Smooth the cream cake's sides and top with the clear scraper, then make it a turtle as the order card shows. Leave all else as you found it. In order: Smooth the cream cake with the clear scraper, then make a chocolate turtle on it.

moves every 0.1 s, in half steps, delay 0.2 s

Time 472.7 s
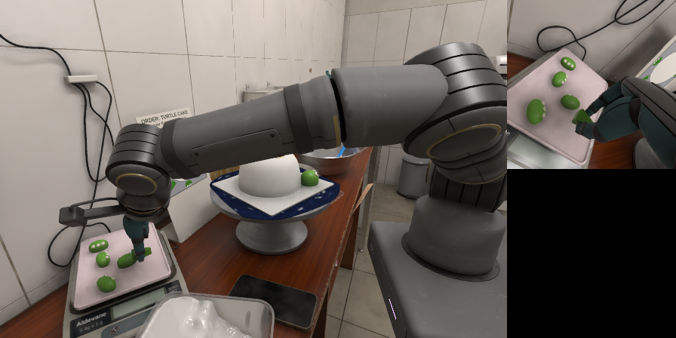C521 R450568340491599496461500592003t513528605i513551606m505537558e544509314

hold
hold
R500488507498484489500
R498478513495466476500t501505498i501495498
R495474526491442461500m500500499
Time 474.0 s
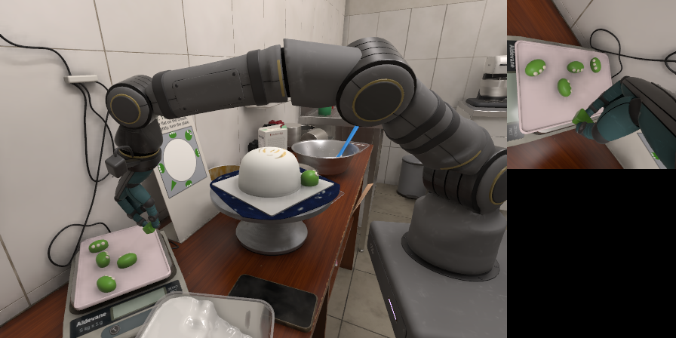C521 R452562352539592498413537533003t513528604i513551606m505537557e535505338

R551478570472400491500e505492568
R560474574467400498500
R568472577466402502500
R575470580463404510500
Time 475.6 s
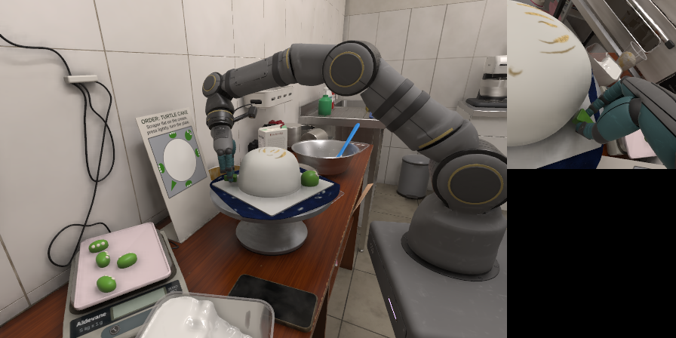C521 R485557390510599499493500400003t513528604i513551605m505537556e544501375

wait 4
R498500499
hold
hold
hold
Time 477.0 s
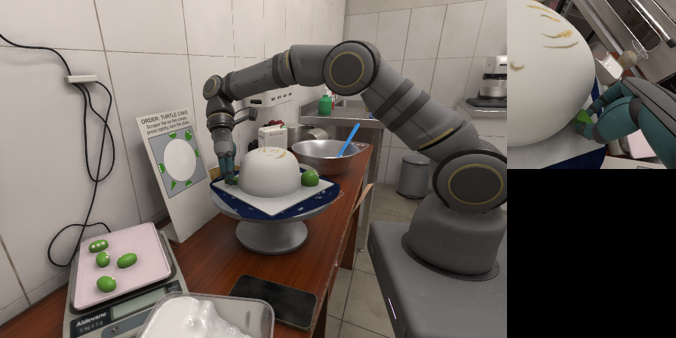C521 R485558390510599499493500400004t513527604i513551606m505537556e544501375

R497468500t501497500i500503500
R486468495506508502500t500492500i500508500m500500502
R471478486514518505500t500487500i500513500m500501503
R441492472521530508500t500487500i500513500m500501503
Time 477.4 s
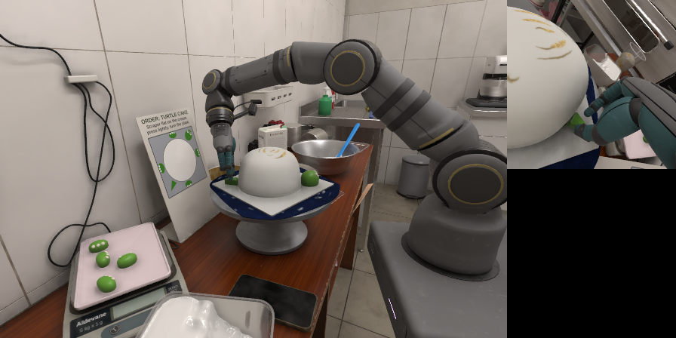C521 R485554390510599499493500400008t513524604i513554606m505537556e544500375

R415506457526540512500t500491500m500500504
R388518443527548517500m500499504
R371526430528554523500e477500441
R362530421526556529500
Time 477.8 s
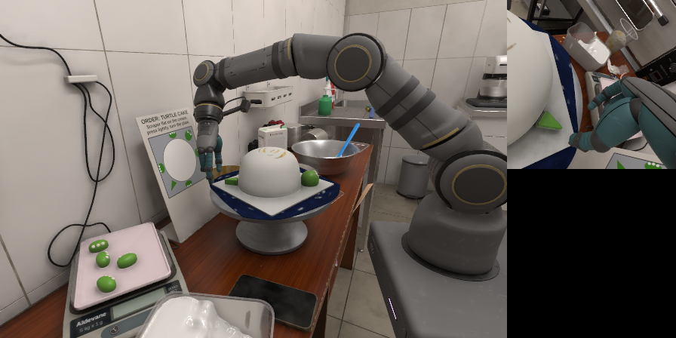C521 R474553385507599511475512404028t513511605i513567606m505537560e544498371

R358532416522556534500
R359530411519552539500
R363530409515550541500
R376528412512544541500
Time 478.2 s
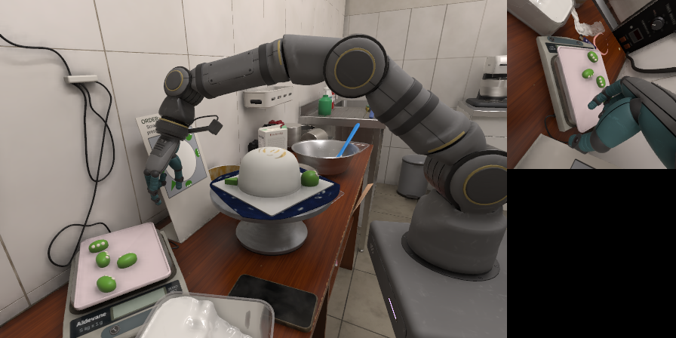C521 R450559372497597525443518420029t513510605i513568606m505536562e539499361

R393530419508540540500
R419528441507530535500
R444528461504522528500
R470520480503512517500
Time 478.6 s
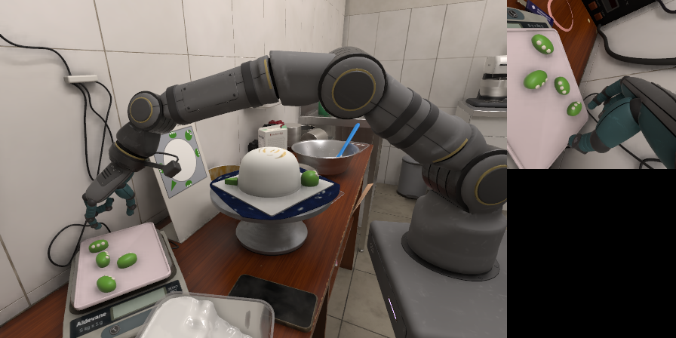C521 R429564357483593534421507439029t513510605i513568606m505536562e534505350

hold
hold
hold
hold
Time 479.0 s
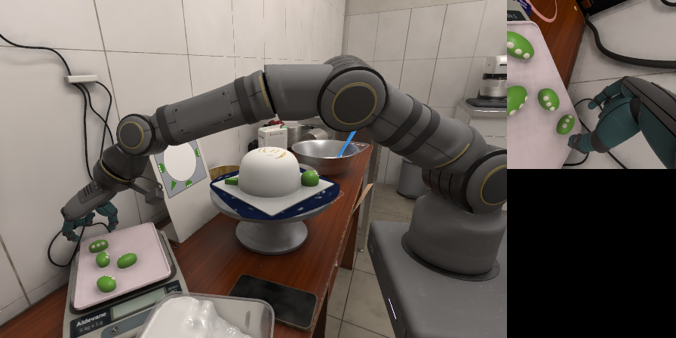C521 R424567353477590537416501445029t513510605i513568606m505536562e532509345

R498514506t500501500i500499500
R497528510499500502500
R495540514
R496538512500500503500
R497532510
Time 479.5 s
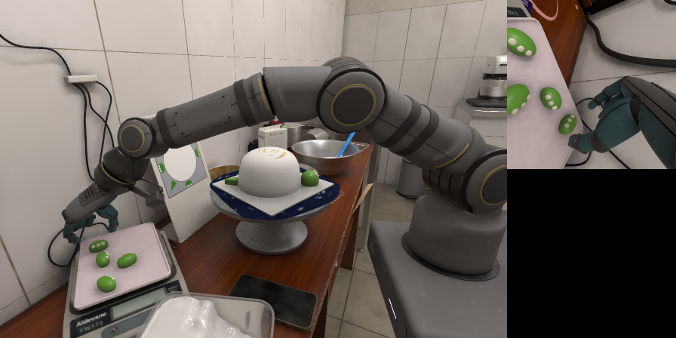C521 R423569354476590537416500445028t513511605i513568606m505536562e531509345

R498524506
hold
hold
Ri500501500
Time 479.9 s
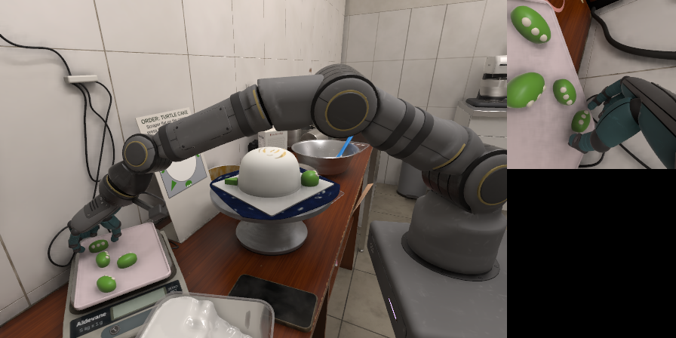C521 R423575355475590537416500445028t513511605i513567606m505536562e530511347

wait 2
Rt500506500i500494500
Rt500511500i500489500
Rt500502500i500498500
Rt500506499i500494499m500500498
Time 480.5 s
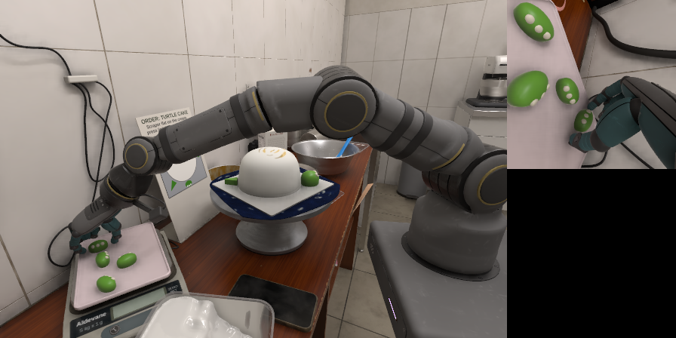C521 R422576355475590537416499445024t513514605i513564606m505536562e530512347

Rm500500497
Rt500506499
R502496501m500500497
R503488500i500495499
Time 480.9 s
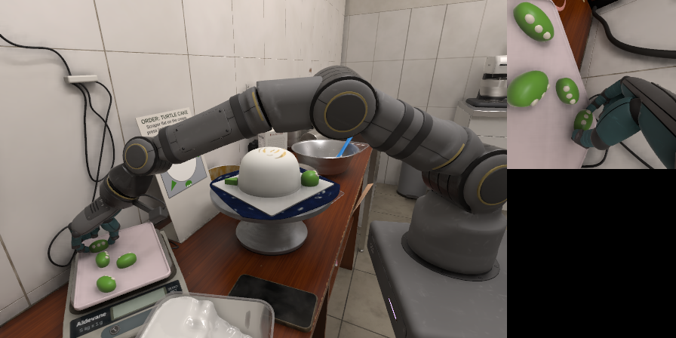C521 R422576355475590537416499445017t513518604i513560605m505536560e530512347

R504476498i501495499m500500498
R504464495m500500498
R505460494t501505499i501495499
R505462494
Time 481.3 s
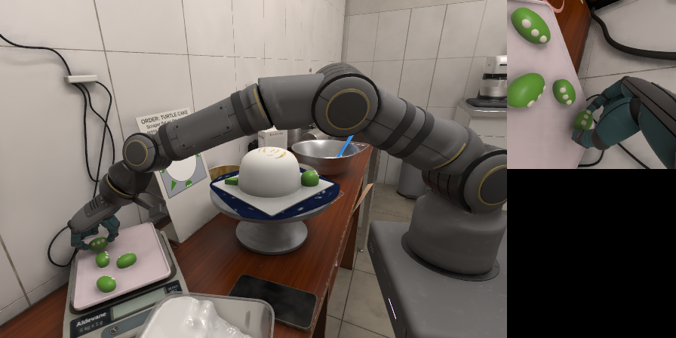C521 R423573355475590537416499445017t512518604i513560605m505536558e530511347

R505470496t501506499
R504482498
R503492500
hold
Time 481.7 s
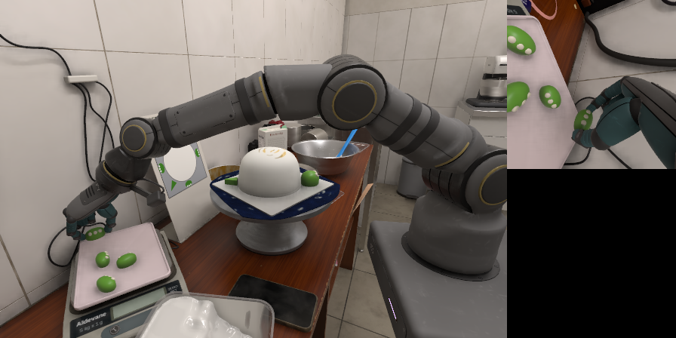C521 R424567354475590537416499445017t513518604i513559605m505536556e532508346

hold
hold
R509482502498508493500
R524466501494518488500
R552454506491534478500
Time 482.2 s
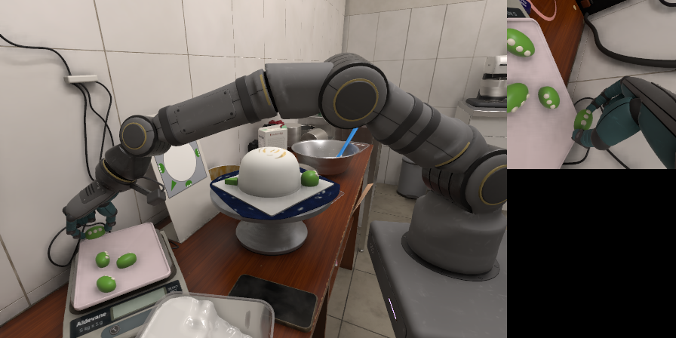C521 R424567354476590537416500445017t513518604i513559605m505536556e532508345

R584456514490550470500
R614462527490568466500e550452445
R637466536493582465500
R650470543500594473500
